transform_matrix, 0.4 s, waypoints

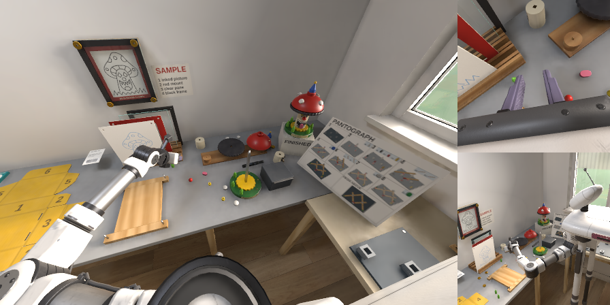R 837 82 887, 63 -30 -71, -44 -90 -1, 32. Base. Head -16 43. Camera 250 -23 1417, 71 -20 -68, -27 -96 0
matrix: 0.639 -0.437 0.632 0.837 -0.316 -0.899 -0.302 0.082 0.701 -0.007 -0.713 0.887; gripper: 0.032
base: 0.000 0.000 0.000
head: -0.276 0.745

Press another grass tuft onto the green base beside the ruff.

matrix: 0.699 -0.158 0.698 0.895 -0.123 -0.987 -0.101 0.127 0.705 -0.015 -0.709 0.846
